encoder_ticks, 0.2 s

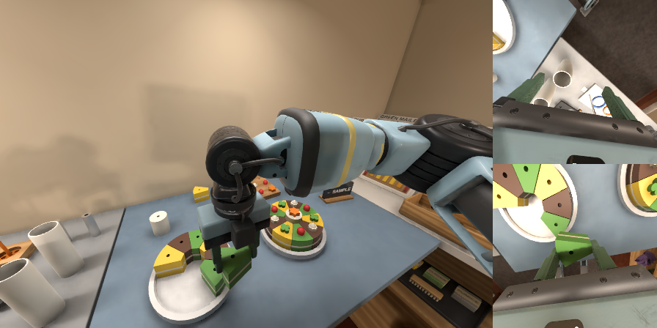R joints 143 25 -93 109 -70 90 75, 434 -65 127, -1 0 -100, 15 -99 0, 59. L joints 150 67 -86 123 117 -108 96, 380 309 194, -1 0 -100, -58 81 0, 110. Torso joints 326. Base. Head -16 25. Camera 228 -26 419, 87 -25 -42, -28 -96 0
3675,2336,992,3290,1251,3067,2896,59,3757,2810,1070,3446,3375,816,3144,110,326,0,0,2048,1864,2332

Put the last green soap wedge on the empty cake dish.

3657,2219,999,3166,1232,3067,2847,53,3757,2811,1070,3446,3375,817,3143,110,326,0,0,2048,1864,2331
